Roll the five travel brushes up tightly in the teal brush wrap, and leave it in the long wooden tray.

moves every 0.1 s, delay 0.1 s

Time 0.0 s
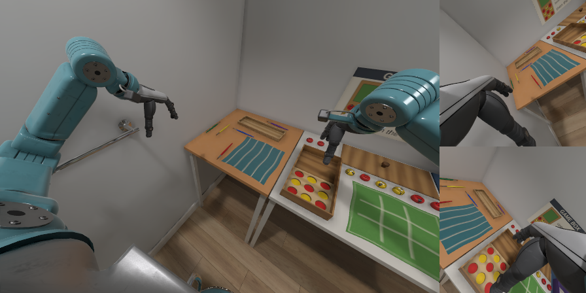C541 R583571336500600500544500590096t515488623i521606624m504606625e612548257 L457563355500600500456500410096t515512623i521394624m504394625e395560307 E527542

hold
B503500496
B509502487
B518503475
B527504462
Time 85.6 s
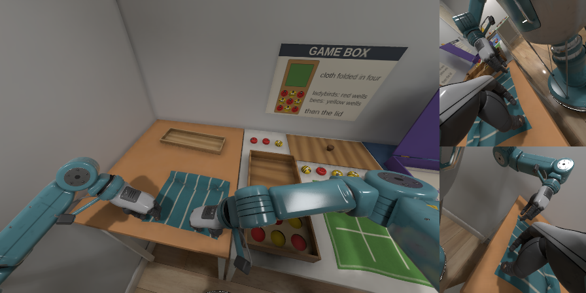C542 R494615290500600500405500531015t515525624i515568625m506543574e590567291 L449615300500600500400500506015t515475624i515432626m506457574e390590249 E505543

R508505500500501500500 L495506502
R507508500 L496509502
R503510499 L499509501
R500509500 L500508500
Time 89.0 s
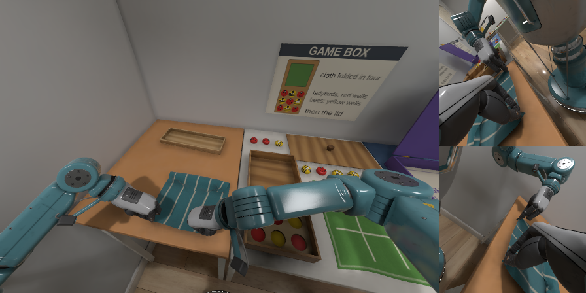C542 R493614290500600500405500532000t515539625i517551626m506543566e588567291 L451614299500600500400500506000t513462625i517450625m506457566e390590249 E505543

Lt503485495i502512495m500499498
Rm500501498
Lm500499499
Rm500501499 Lm500499499
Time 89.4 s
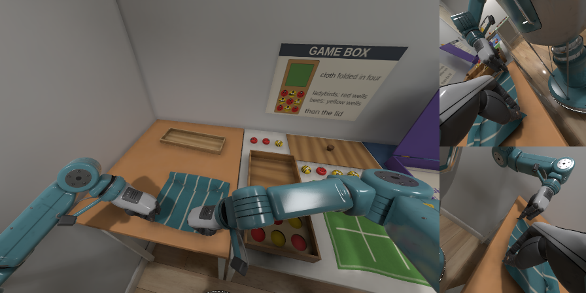C542 R493614290500600500405500532000t515539625i517551626m506544563e588567291 L451614299500600500400500506000t513463625i517450625m506456563e390590249 E505543

hold
hold
R502489507 L501489507
R504472518 L504472519
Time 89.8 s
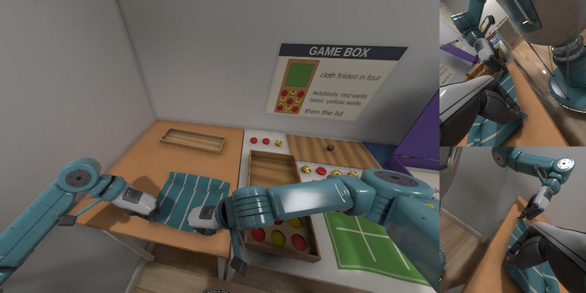C542 R493614290500600500405500532000t515539625i517551626m506545563e589566292 L451614299500600500400500506000t513462625i517450625m506455563e390590251 E505543

R507463530 L507463531500499500500
R509464538 L509464538500498500500
R510470544 L510470544500497500500e513483548
R511477550 L511477549500496500500e516482545
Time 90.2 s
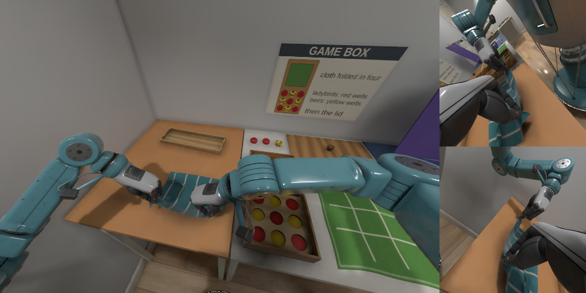C542 R496600303500600500405500532000t515539625i517551626m506545563e592554294 L454600313500600500400500504000t513462625i517450625m506455563e395585270 E505543

R511483553 L511483553500495500500
R512488554 L512488554500495500500
R512492555 L512492555501496500500
R512495555 L512495556501496500500
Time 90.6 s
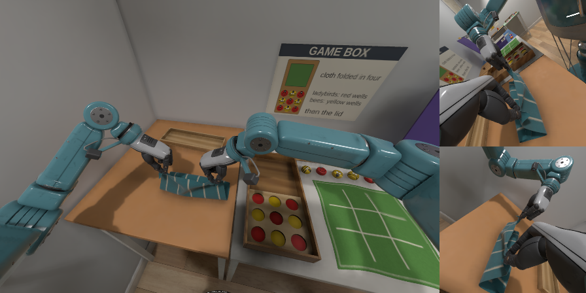C542 R500593326500600500405500532000t515539625i517551626m506545563e590550295 L459593335500600499400500498000t513462625i517450625m506455563e405578287 E505543

R512497555 L512498556501496500500
R512499556e479496508 L513500556501496500500
R511509550e477499507 L511509550502495500500
R509521541 L509522541502493500500
